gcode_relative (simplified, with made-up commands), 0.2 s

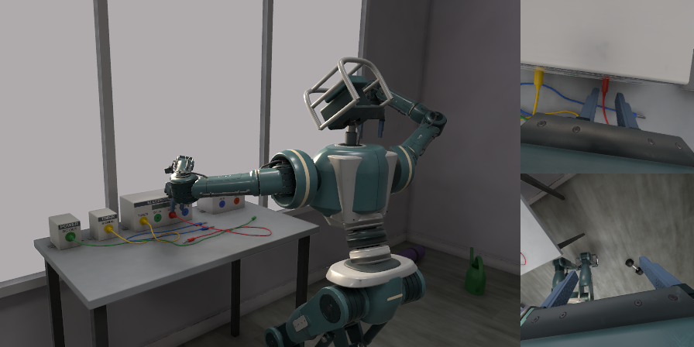R 361 -421 364, 0 0 -100, 0 -100 0, 110. L 573 402 79, 38 3 -93, 12 -99 1, 30. Base. Camera -938 896 562, 85 -49 -21, -50 -87 2

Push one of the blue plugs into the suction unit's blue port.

T2 G91 G1 X-6.2 Y-9.0 Z7.3 A0.0 B-0.1 C-11.1 S29.9
